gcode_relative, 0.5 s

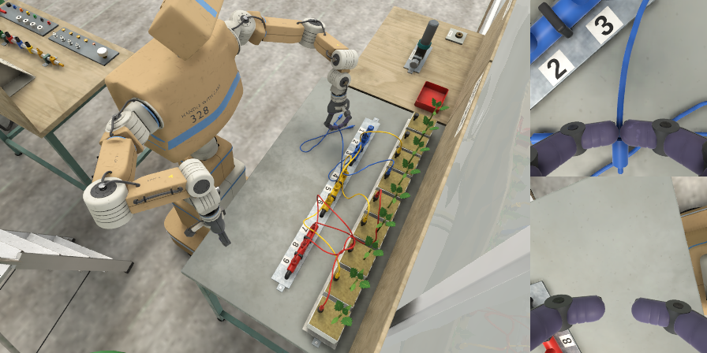R 362 -331 1041, 7 0 -100, -94 34 -7, 18, tips 0 -18 130, 0 17 130. L 451 353 916, 24 -13 -96, -59 -81 -4, 0, tips 0 9 130, 0 -8 130. Base. Camera 713 -608 2083, -28 44 -85, 84 55 0

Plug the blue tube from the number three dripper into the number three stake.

T1 G91 G1 X-0.3 Y0.8 Z0.3 A0.0 B0.0 C0.0 S17.9
T2 G91 G1 X-2.6 Y-1.8 Z50.2 A-12.1 B-26.9 C10.7 S0.0
T2 M100 (thumb) 0.0 -1.1 -0.6
T2 M100 (index) 0.0 3.0 -2.4
